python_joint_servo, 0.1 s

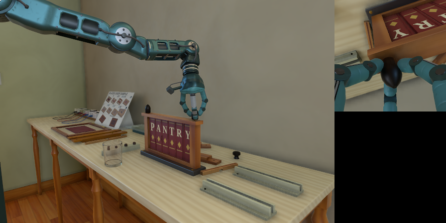R joints -31 70 21 -24 -99 -59, 612 302 240, 10 26 -96, -1 96 26, 22, tips 0 -19 153, 17 10 152, -16 9 152. Torso joints 826. Base. Camera 600 -590 364, -11 99 -13, 99 11 -2
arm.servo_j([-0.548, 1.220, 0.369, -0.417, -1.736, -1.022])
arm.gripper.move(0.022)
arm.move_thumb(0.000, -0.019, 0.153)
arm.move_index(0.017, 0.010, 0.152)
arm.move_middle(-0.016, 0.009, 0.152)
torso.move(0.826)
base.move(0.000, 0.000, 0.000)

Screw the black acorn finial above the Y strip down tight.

arm.servo_j([-0.536, 1.236, 0.335, -0.221, -1.868, -0.493])
arm.gripper.move(0.008)
arm.move_thumb(0.000, -0.004, 0.146)
arm.move_index(0.001, -0.001, 0.143)
arm.move_middle(0.000, -0.001, 0.142)
base.move(0.000, 0.000, 0.001)
